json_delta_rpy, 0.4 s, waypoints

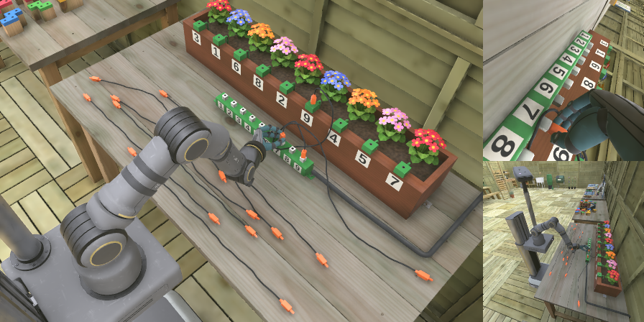R 640 41 66, 89 -30 -33, 34 94 5, 9, tips 10 28 104, 19 49 106, 4 51 105. Base. Camera -2 -494 1035, 41 45 -79, 74 -67 0

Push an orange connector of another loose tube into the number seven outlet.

{"arm": {"position": {"x": 0.6, "y": -0.1, "z": -0.2}, "rotation": {"roll": -0.1, "pitch": -0.1, "yaw": 0.0}, "grip": 0.28, "thumb": {"thumb_x": 3.1, "thumb_y": -6.4, "thumb_z": 0.3}, "index": {"index_x": -0.4, "index_y": 7.6, "index_z": -0.7}, "middle": {"middle_x": 0.0, "middle_y": 7.0, "middle_z": 0.0}}, "base": {"forward": 0.4, "left": -0.7, "turn_left": 0.0}}
